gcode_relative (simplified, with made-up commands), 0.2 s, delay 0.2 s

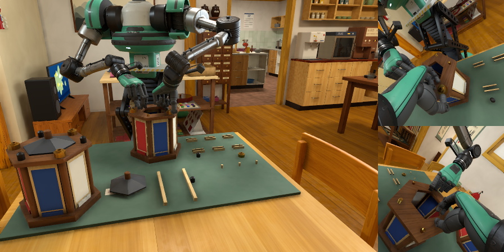R 364 127 212, 15 22 -97, 55 79 26, 15, tips 15 32 124, 24 62 125, 6 62 125, -10 40 66, -21 39 60. L 389 251 197, 0 1 -100, 73 68 0, 20, tips 17 -22 107, 17 -71 108, 6 -44 71, -10 -41 61, -21 -40 56. Base. Camera 1255 513 468, -92 -20 -34, -21 98 0

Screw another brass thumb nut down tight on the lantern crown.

T1 G91 G1 X0.0 Y0.0 Z0.0 A0.0 B0.0 C0.0 S27.4
T2 G91 G1 X0.0 Y0.0 Z0.0 A0.0 B0.0 C0.0 S17.3
T2 M100 (thumb) -0.2 -1.6 -0.4
T2 M100 (index) 0.2 3.8 0.0
T2 M100 (middle) 0.0 0.1 1.4
